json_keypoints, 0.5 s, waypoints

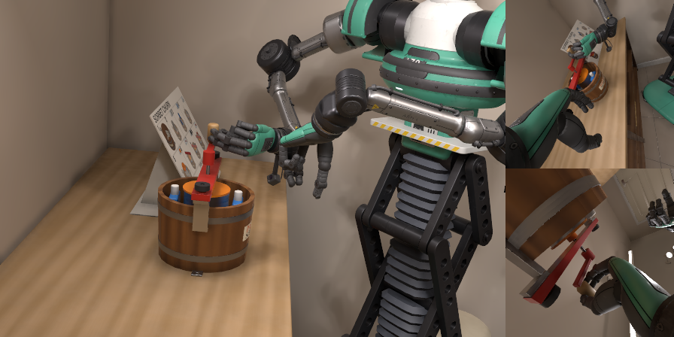R 457 -242 264, 75 -61 25, 64 77 -2, 19, tips 15 28 124, 23 63 125, 6 62 125, -10 42 56, -22 42 51. L 503 124 263, 0 -1 -100, 8 100 -1, 52, tips 15 -14 124, 24 -81 125, 7 -80 125, -10 -40 66, -21 -39 60. Base. Camera 1317 988 645, -59 -75 -29, -80 60 8
{"right": {"points": [367.5, -168.2, 234.0, 444.9, -257.0, 264.1, 469.9, -227.0, 263.3], "thumb": [15.0, 28.2, 124.4], "index": [23.3, 62.6, 125.3], "middle": [5.6, 61.9, 125.2], "ring": [-10.0, 42.1, 56.2], "little": [-21.9, 41.8, 51.1]}, "left": {"points": [503.4, 124.7, 383.5, 506.3, 159.5, 263.2, 500.6, 87.8, 263.8], "thumb": [14.7, -13.5, 124.0], "index": [24.2, -80.7, 125.3], "middle": [6.6, -80.1, 125.1], "ring": [-9.8, -39.9, 66.0], "little": [-21.4, -38.6, 59.9]}, "base": [0.0, 0.0, 0.000]}

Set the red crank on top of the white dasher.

{"right": {"points": [366.8, -168.6, 233.0, 443.0, -258.9, 263.1, 470.3, -225.9, 262.2], "thumb": [14.9, 26.0, 124.8], "index": [23.5, 65.2, 125.8], "middle": [5.7, 64.5, 125.6], "ring": [-10.4, 41.5, 56.6], "little": [-21.6, 41.9, 51.2]}, "left": {"points": [503.4, 124.7, 383.5, 506.2, 159.3, 263.2, 500.5, 88.1, 263.8], "thumb": [14.8, -13.6, 124.0], "index": [23.8, -81.3, 124.9], "middle": [6.6, -80.2, 125.1], "ring": [-9.9, -39.9, 66.0], "little": [-21.2, -38.6, 60.0]}, "base": [-0.1, -0.1, 0.000]}
